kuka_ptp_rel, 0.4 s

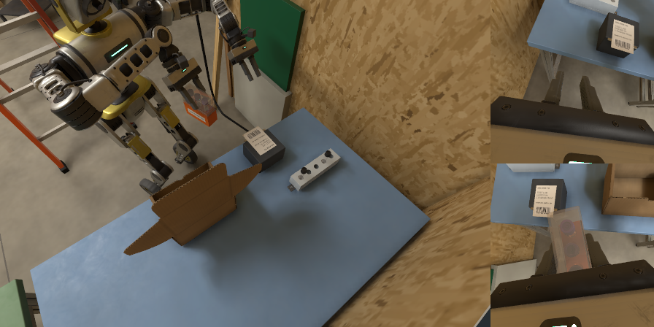R joints 107 16 -85 105 -107 97 92, 466 -13 1082, 57 -6 -82, -10 -99 0, 44. L joints 68 73 -62 119 -114 57 29, 512 266 1007, 69 -24 -68, -34 -94 -1, 29. Torso joints 381. Base. Camera 893 -422 1656, -27 43 -86, 85 52 -1

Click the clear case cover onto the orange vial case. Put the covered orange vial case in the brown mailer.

R: PTP_REL {A1 0.04, A2 0.06, A3 0.04, A4 0.15, A5 0.03, A6 0.05, A7 0.09}
R: GRIP(33.6)
L: PTP_REL {A1 0.03, A2 0.06, A3 0.03, A4 0.15, A5 -0.03, A6 0.05, A7 0.09}
SET_base({forward 8.1, left -0.1, turn_left -1.14})
